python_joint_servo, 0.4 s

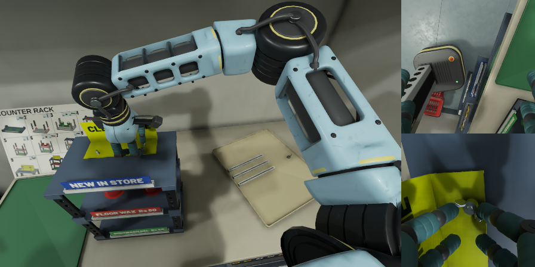R joints 117 22 -110 97 -81 80 103, 498 -68 1208, 23 -11 -97, -82 51 -25, 17, tips 19 -17 131, 19 17 132, -19 16 131, -19 -16 131. L joints 117 103 -117 124 -91 91 13, 332 402 1121, -1 -9 -100, 99 -17 0, 112, tips 19 66 131, 19 -66 131, -19 -66 131, -19 66 131. Torso joints 872. Base. Head -32 44. Camera 122 -41 1576, 61 -38 -70, -53 -85 0
right.servo_j([2.040, 0.385, -1.923, 1.695, -1.415, 1.394, 1.790])
right.gripper.move(0.017)
right.move_thumb(0.019, -0.017, 0.131)
right.move_index(0.019, 0.017, 0.132)
right.move_middle(-0.019, 0.016, 0.131)
right.move_ring(-0.019, -0.016, 0.131)
left.servo_j([2.040, 1.806, -2.049, 2.169, -1.583, 1.592, 0.220])
left.gripper.move(0.112)
left.move_thumb(0.019, 0.066, 0.131)
left.move_index(0.019, -0.066, 0.131)
left.move_middle(-0.019, -0.066, 0.131)
left.move_ring(-0.019, 0.066, 0.131)
torso.move(0.872)
base.move(0.000, 0.000, 0.000)
head.move(-0.557, 0.770)

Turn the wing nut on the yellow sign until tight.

right.servo_j([2.014, 0.396, -1.894, 1.653, -1.363, 1.415, 1.624])
right.gripper.move(0.014)
right.move_thumb(0.019, -0.016, 0.132)
right.move_index(0.019, 0.015, 0.131)
left.servo_j([2.040, 1.807, -2.049, 2.170, -1.583, 1.592, 0.219])
left.move_middle(-0.019, -0.067, 0.131)
